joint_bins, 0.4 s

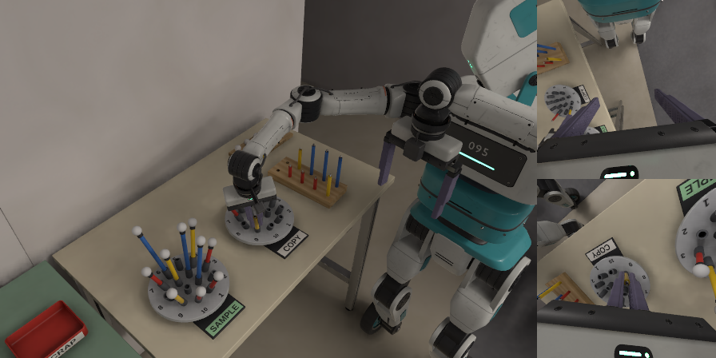R joints 92 40 -95 61 -89 102 -41, 533 -368 118, -22 -13 -97, 87 -48 -13, 11. L joints 129 7 -92 83 -52 97 -103, 372 -29 356, 0 0 -100, 0 100 0, 128. Torso joints 389. Base. Camera 1049 285 988, -50 -57 -65, -75 66 0

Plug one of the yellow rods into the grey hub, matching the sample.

125 131 127 132 127 124 128 0 128 128 128 128 128 128 128 255 128 128 128 128
